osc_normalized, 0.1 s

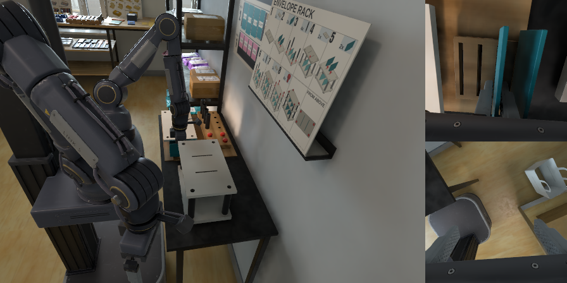R 208 -450 241, 0 0 -100, -33 -94 0, 110. L 333 169 43, 0 0 -100, 2 -100 0, 10. Base. Camera 250 -751 772, 21 78 -59, 98 -19 9

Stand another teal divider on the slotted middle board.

[0.000, 0.000, 0.000, 0.000, 0.000, 0.000, -1.00, -0.001, 0.002, -0.003, 0.000, 0.000, 0.000, 1.00, 0.000, 0.000, 0.000]
